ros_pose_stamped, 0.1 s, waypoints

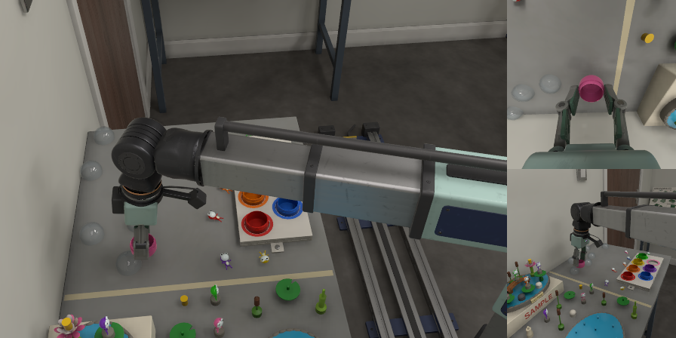R 424 -653 69, 11 -9 -99, 66 75 0, 43. Base. Camera 720 -100 861, -51 -48 -72, -68 73 0
pose: {position: {x: 0.4240, y: -0.6525, z: 0.0687}, orientation: {x: 0.349, y: 0.934, z: -0.025, w: 0.066}}
gripper: {position: 0.0428}
base: {forward: 0.0000, left: 0.0000, turn_left: 0.000}

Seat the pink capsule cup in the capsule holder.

pose: {position: {x: 0.2883, y: -0.6512, z: 0.0718}, orientation: {x: 0.350, y: 0.934, z: -0.026, w: 0.064}}
gripper: {position: 0.0371}
base: {forward: -0.0002, left: -0.0005, turn_left: 0.001}
